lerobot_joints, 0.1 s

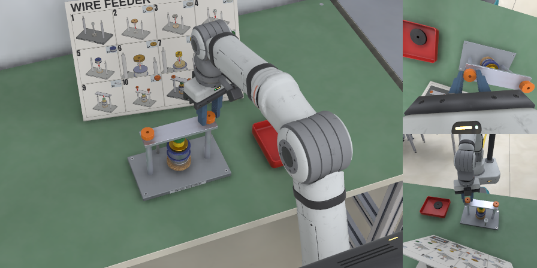R joints 11 19 88 0 73 166, 579 -99 1012, 0 0 -100, -5 100 0, 29. Torso joints 371. Camera -191 506 2099, 52 -39 -76, -59 -81 2
{"j1.pos": 10.8, "j2.pos": 18.6, "j3.pos": 88.5, "j4.pos": 0.0, "j5.pos": 73.0, "j6.pos": 166.4, "grip.pos": 26, "t1.pos": 370.8}

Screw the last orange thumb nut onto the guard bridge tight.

{"j1.pos": 10.8, "j2.pos": 18.6, "j3.pos": 88.5, "j4.pos": 0.0, "j5.pos": 73.0, "j6.pos": 147.7, "grip.pos": 35, "t1.pos": 370.7}
